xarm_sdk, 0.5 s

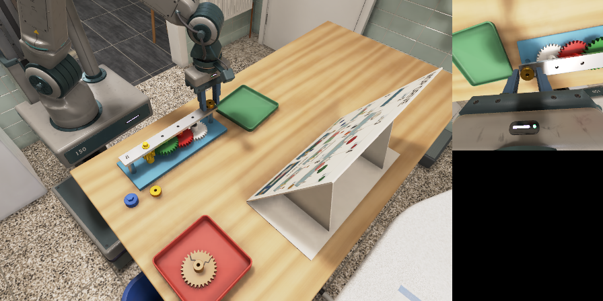R 456 235 88, 0 1 -100, -15 -99 -1, 34. Base. Camera 885 -177 617, -41 47 -78, 74 68 1
arm.set_servo_cartesian([455.7, 235.0, 88.0, -179.6, 0.0, -8.6])
arm.set_gripper_position(264)
base.move(0.0, 0.0, 0.0)

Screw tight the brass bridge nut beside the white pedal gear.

arm.set_servo_cartesian([455.8, 235.2, 87.7, -179.6, 0.1, -8.5])
arm.set_gripper_position(8)
base.move(-0.1, 0.1, 0.0)
